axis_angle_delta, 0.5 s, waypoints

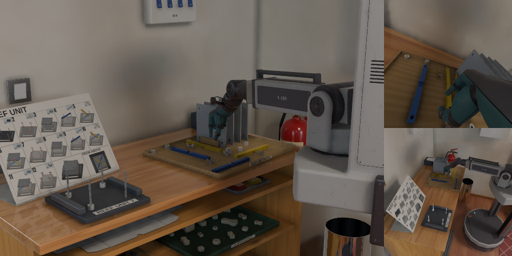R 582 -326 86, 11 12 -99, 74 -67 0, 12, tips 15 26 122, 15 69 123, 6 36 87, -8 32 78, -18 32 70. Base. Camera -214 1448 627, 43 -86 -25, -90 -45 -1

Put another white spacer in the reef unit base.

position: -3.5 -7.1 -3.4; rotation: -0.04 0.12 -0.99 8.0; gripper: 1.2; thumb: 0.0 0.0 0.0; index: 0.0 0.0 0.0; middle: 0.0 0.0 0.0; ring: 0.0 0.0 -0.1; little: 0.0 0.0 0.0
base: 0.0 0.0 0.0
